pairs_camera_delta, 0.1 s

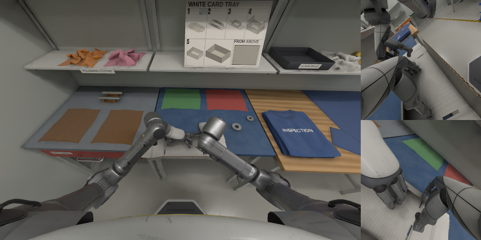R 114 108 688, 0 74 68, -4 -68 73, 29, tips 15 20 122, 16 82 123, 7 47 80, -11 43 71. L -8 147 690, 3 63 78, -100 2 2, 104, tips 9 10 132, 25 -112 135, 6 -113 135, -11 -113 131. Base. Head 0 50. Camera 639, 0 -64 -77

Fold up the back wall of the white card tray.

R: position x=+1 y=+4 z=+3 rotation rx=-1.0 ry=+0.1 rz=-0.2 grip=-15 thumb thumb_x=+0 thumb_y=+0 thumb_z=+0 index index_x=+1 index_y=-9 index_z=-1 middle middle_x=+0 middle_y=+0 middle_z=+0 ring ring_x=+0 ring_y=+0 ring_z=+0 | L: position x=+0 y=+6 z=+8 rotation rx=-0.6 ry=-1.6 rz=+0.6 grip=-12 thumb thumb_x=+1 thumb_y=-5 thumb_z=+1 index index_x=+0 index_y=-1 index_z=+0 middle middle_x=-4 middle_y=+0 middle_z=+2 ring ring_x=+0 ring_y=+0 ring_z=+0 | base forward=+0 left=+0 turn_left=+0.0 | head pan=+0.1 tilt=+0.0
